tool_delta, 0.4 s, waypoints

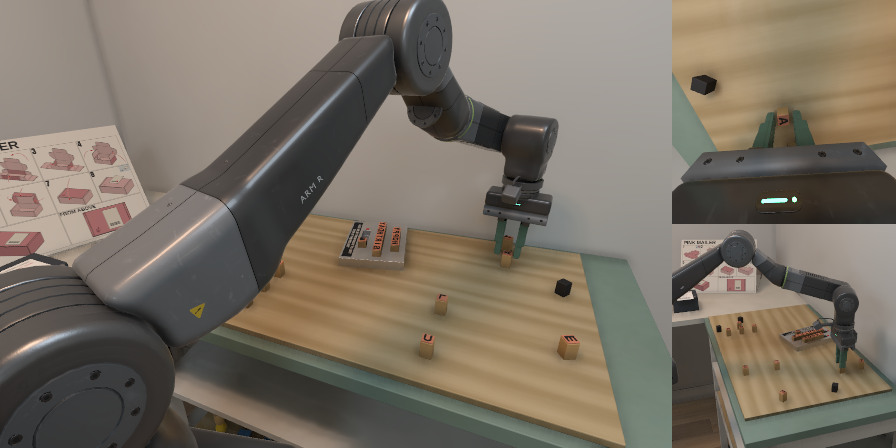R 332 371 678, -4 100 1, -86 -4 51, 25. Camera 423, -2 41 91, 100 4 0

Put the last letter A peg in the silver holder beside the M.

R500500510500500500500
